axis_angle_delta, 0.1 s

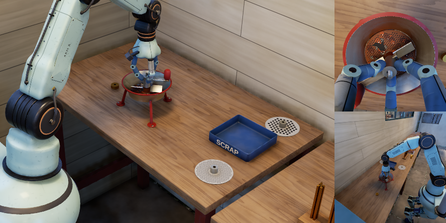R 460 97 135, 0 -1 -100, 37 93 -1, 16, tips 0 -17 146, 14 8 146, -13 9 147. Base. Camera -658 -1165 1102, 58 60 -55, 73 -68 2

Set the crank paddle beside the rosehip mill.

position: 0.0 0.0 2.7; gripper: 0.1; thumb: 0.0 2.0 -1.0; index: -2.1 -1.3 -1.4; middle: 2.2 -1.6 -1.6
